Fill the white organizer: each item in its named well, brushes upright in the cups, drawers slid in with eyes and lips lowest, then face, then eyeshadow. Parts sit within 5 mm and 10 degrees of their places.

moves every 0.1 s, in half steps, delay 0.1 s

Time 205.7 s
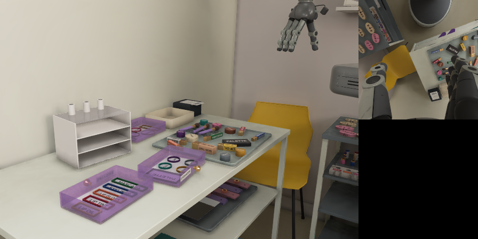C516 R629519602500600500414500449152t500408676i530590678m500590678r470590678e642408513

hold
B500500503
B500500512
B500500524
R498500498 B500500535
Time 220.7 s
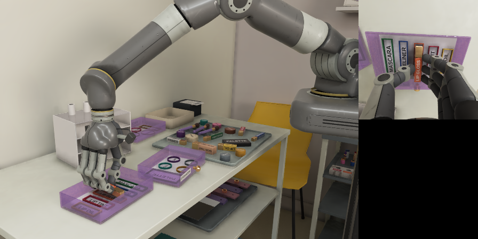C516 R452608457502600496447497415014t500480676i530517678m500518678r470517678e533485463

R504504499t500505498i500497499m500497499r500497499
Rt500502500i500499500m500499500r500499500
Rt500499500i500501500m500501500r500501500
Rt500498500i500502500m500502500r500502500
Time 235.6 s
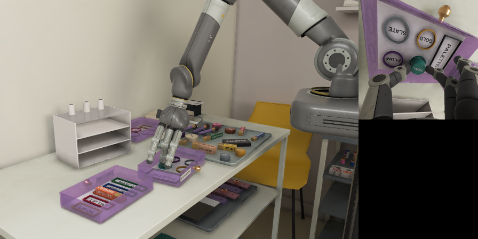C516 R491609511478596481482477404035t500470676i530595676m500528678r470594676e554456522

hold
Ri500502499r500502499
Rt500499500i500514493m500501500r500514493
Rt500499500i500520489m500501500r500520489
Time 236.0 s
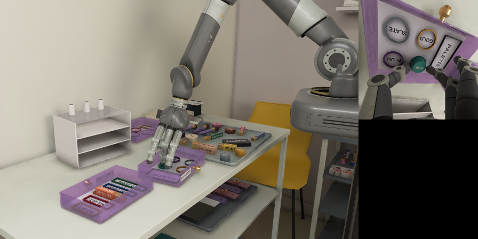C516 R491609511478596481482477404040t500467676i530599674m500530678r470598675e554456522

Ri500519488m500501500r500520488
Rt500499500i500514490m500501500r500516489
Ri500511491r500511491
R500498500r500507494
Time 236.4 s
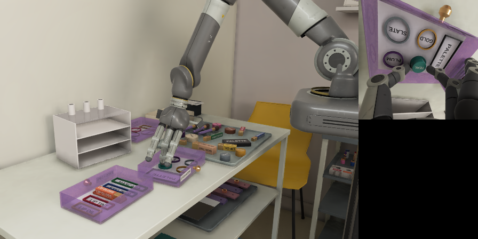C516 R491609511478596481482477404041t500466676i530619662m500531678r470619662e554456522

R500480500r500504496
R502458502t500497500i500502498m500503500
R506448511498506498500t500495500m500505500
R514452526497514496500
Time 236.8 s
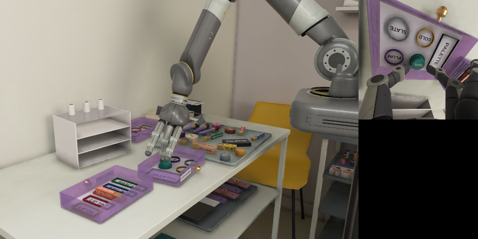C516 R492603511477596481482477404044t500465676i530624657m500533678r470624657e558451520

R525466555497526492500
R538480581494536489500e523484502
R545490598494546487500
R548496605493556485500
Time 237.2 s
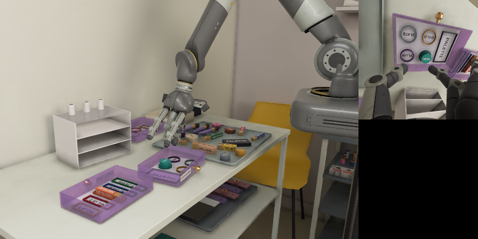C516 R499596528479596483455475414051t500462676i530624657m500536678r470624657e564447520

R550500605495560485500
R548502605495562485500
R547504600495564485500
R544504596495564485500
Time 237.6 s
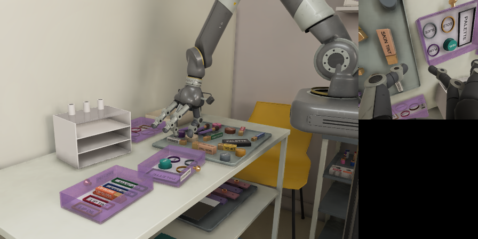C516 R511597551483598487418479447051t500461676i530624657m500536678r470624657e565448523

R544504594498564486500
R544502594498562486500e481516505
R544502592498564488500e477520506
R542504592500564488500
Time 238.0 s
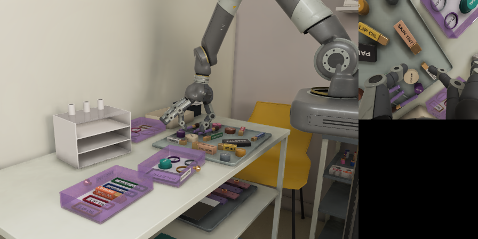C516 R519597569487599491402486486051t500461676i530624657m500536678r470624657e561451526

R542504594500564490500
R544504594500564490500
R547504598503564491500
R547502600503564491500
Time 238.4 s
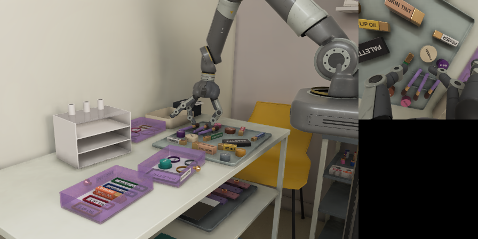C516 R529598590492600495407494536051t500461676i530624657m500536678r470624657e557457531

R550502603503562493500
R550504607503560493500e480548536
R547504602503554495500e482550538
R544504592503546495500
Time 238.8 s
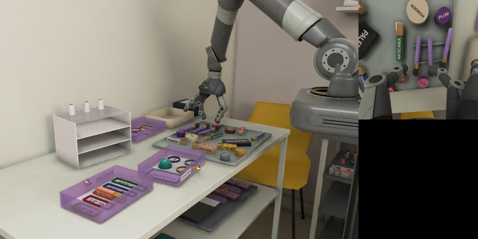C516 R542599615497600500437498577051t500461676i530624657m500536678r470624657e553468539

R535502573504532497500
R525502553504520499500
R513500528504510499500
R506498513502504500500
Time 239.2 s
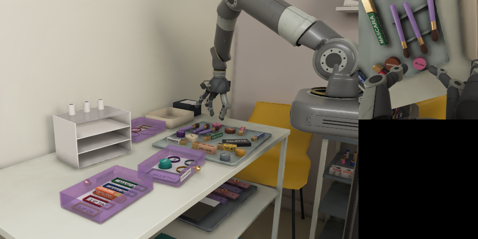C516 R548599627498600502452498587051t500461676i530624657m500536678r470624657e553473545

R501500504
hold
hold
hold
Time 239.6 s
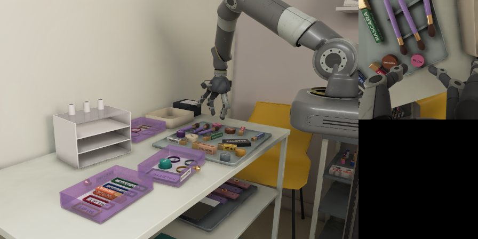C516 R548599628498600502452497588051t500461676i530624657m500536678r470624657e553474546

hold
hold
hold
R500516498
R499534496
